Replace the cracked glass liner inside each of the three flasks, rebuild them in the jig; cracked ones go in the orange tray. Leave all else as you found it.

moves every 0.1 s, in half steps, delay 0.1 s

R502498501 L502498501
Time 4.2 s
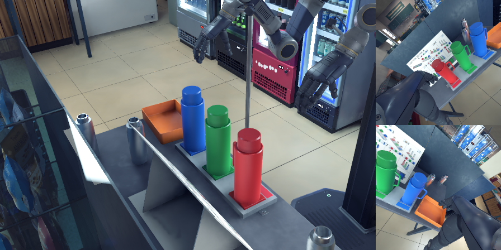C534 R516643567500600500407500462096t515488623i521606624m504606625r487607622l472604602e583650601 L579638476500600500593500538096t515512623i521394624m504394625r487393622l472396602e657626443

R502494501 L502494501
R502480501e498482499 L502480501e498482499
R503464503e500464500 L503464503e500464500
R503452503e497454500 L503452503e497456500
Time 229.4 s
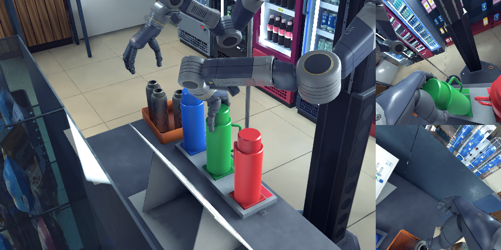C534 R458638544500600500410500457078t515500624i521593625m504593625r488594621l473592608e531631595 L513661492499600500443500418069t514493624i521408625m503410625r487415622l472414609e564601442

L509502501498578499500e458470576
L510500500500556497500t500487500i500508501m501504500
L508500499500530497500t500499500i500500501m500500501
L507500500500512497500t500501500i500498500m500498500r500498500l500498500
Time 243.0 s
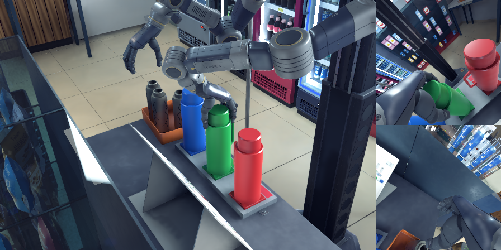C534 R458638543500600500410500457078t515500624i521593625m504593625r488594621l473592608e531631595 L514662492499600500407499465067t516494625i522411625m504412625r488418621l473416609e555595457

L506500502501514498500
L506500502501538498500
L507500500501560498500
L506500502500546497500
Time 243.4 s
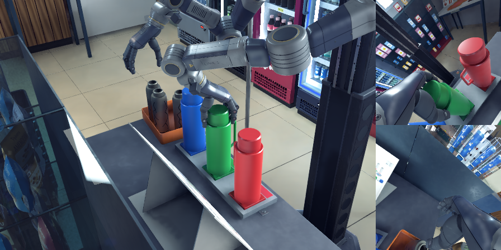C534 R458638543500600500410500457078t515500624i521593625m504593625r488594621l473592608e531631595 L514662492499600500401499484067t516494625i522411625m504412625r488418621l473416609e554594460

L506500502500520497500
hold
hold
Lt500459492i499525498m501515498
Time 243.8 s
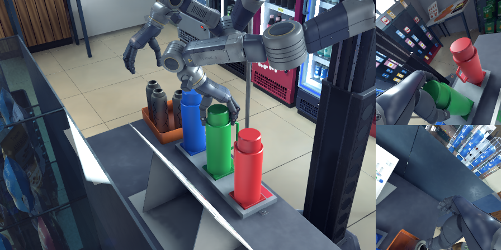C534 R458638544500600500410500457078t515500624i521593625m504593625r488594621l473592608e531631595 L514662492499600500400499499067t516494625i522411625m504412625r488418621l473416609e553593465

Lt500486499i499508500m500505499
L507500500501498498500t500501500i500499500m500499500r500499500l500499500
Lt500502500i500498500m500498500r500497500l500497500
L506500499500500500500t500502500i500497500m500497500r500496500l500497500
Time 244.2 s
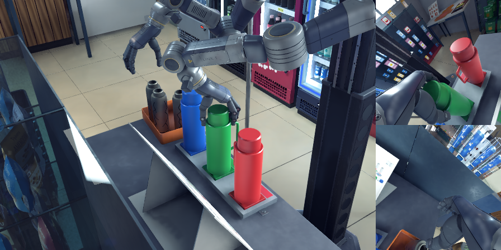C534 R458638543500600500410500457078t515500624i521593625m504593625r488594621l473592608e531631595 L514662492500600500400500498071t516497625i522410625m504411625r488417621l472416609e553593464

Lt500502500i500496500m500496500r500495500l501498500
Lt499512499i500488500m500489500r500487500l500489497
Lt499511499i499492500m500492500
Lt499506500i499498500m500497500l499492497
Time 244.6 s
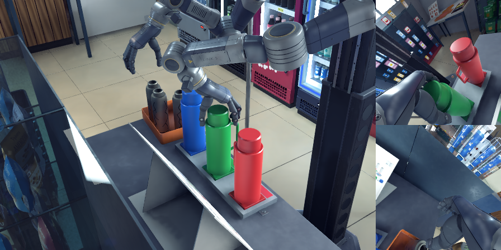C534 R458638544500600500410500457078t515500624i521593625m504593625r488594621l473592608e531631595 L514662492500600500400500499088t516505624i522400626m504403626r488407622l473407608e553593464

L503496500500498500500t499498500i499504500
L503492500500484500500t500495501i500501499l500498499
L504490501500466500500t500496500i500498498
L504494498500436500500i500496497e513506455
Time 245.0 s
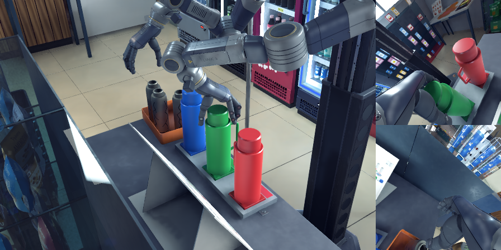C534 R458638544500600500410500457078t515500624i521593625m504593625r488594621l473592608e531631595 L514661492500600500401500490086t515505625i521406628m504402626r488403621l472404607e553593464

L504498498500410500500
L505498496500398500500i500498499
L506498499500400500500t500496500i500505500m500504500r500505500l500504502e554534411
L504502501502424501500t500495500i500507501r500506500l500505502
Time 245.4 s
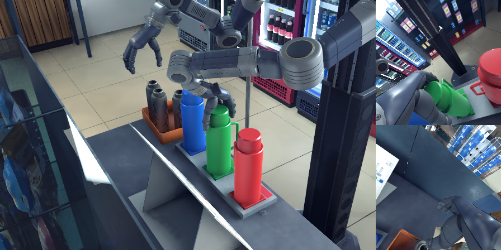C534 R458638543500600500410500457078t515500624i521593625m504593625r488594621l473592608e531631595 L514661492500600500429500430086t515504624i521402625m504402626r488403621l473404606e559598449

L504506501502454501500t500495500m500504500r500506500l500505502
L503504502500478500500t500495500i500506500m500505500r500506500l500505501
Lt500495500m500505500r500506500l500505500
Lt499500500i500504500m500505500r500505500l500503500
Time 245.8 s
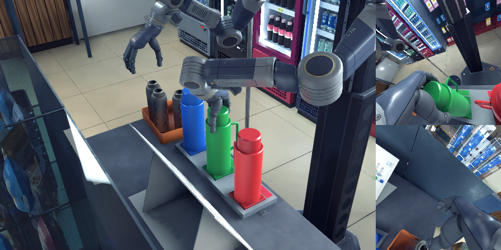C534 R458638543500600500410500457078t515500624i521593625m504593625r488594621l473592608e531631595 L514662492500600500454500411074t515498624i521410625m504408626r488411621l473413610e567602439

Li500498500m500505500r500505500l499500499
Lm500505500r500505500l499497498
Lt500498500i500501500m500500499r500502500l499497498
L502500497t501477500i500512500m500504499l499497498
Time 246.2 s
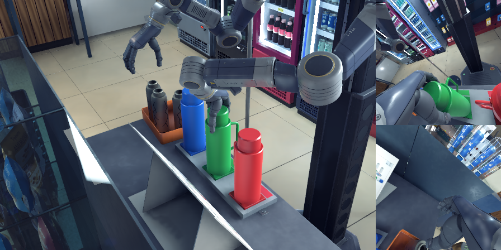C534 R458638543500600500410500457078t515500624i521593625m504593625r488594621l473592608e531631595 L514662492500600500454500411073t515499624i521409625m504412626r488417621l474418611e567602439

L502502497t502457494i500523499m500510499l499497498
Lt504445485i499531496m500517497l499497498
Lt504447485r500508499l499497498
Lt504447485i499533495m501520497l499499498
Li499533495
